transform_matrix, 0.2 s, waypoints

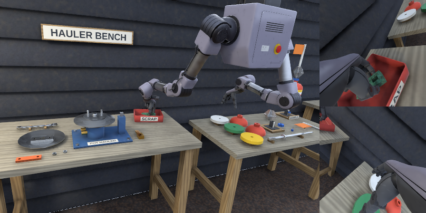R 330 -290 143, 0 0 -100, 100 0 0, 96, tips 15 -12 123, 26 105 124, 5 106 125, -16 106 122, -40 102 103. L 574 208 45, 0 0 -100, -68 73 0, 26, tips 15 -26 124, 22 -67 125, 5 -67 125, -12 -42 56, -28 -39 51. Base. Camera -710 929 580, 81 -50 -31, -50 -86 8
right matrix: 0.000 1.000 -0.001 0.330 1.000 0.000 0.000 -0.290 0.000 -0.001 -1.000 0.143; gripper: 0.096; thumb: 0.015 -0.012 0.123; index: 0.026 0.105 0.124; middle: 0.005 0.106 0.125; ring: -0.016 0.106 0.122; little: -0.040 0.102 0.103
left matrix: -0.733 -0.680 -0.003 0.574 -0.680 0.733 0.001 0.208 0.001 0.003 -1.000 0.045; gripper: 0.026; thumb: 0.015 -0.026 0.124; index: 0.022 -0.067 0.125; middle: 0.005 -0.067 0.125; ring: -0.012 -0.042 0.056; little: -0.028 -0.039 0.051
base: 0.000 0.000 0.000

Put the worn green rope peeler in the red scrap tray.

left matrix: -0.733 -0.681 0.009 0.575 -0.681 0.733 -0.001 0.209 -0.006 -0.007 -1.000 0.026; gripper: 0.011; thumb: 0.019 -0.061 0.109; index: 0.020 -0.047 0.118; middle: 0.005 -0.049 0.117; ring: -0.011 -0.041 0.057; little: -0.027 -0.039 0.052
